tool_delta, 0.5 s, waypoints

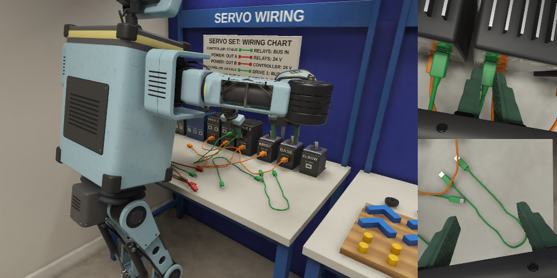R 290 344 980, 15 95 26, 85 1 -53, 70. L 153 453 1326, 31 88 36, 76 0 -65, 15. Base. Camera 566, 1 34 94, 100 -2 0

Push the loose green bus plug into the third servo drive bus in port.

R500500500500500500500 L500500500500499499513 B499500500
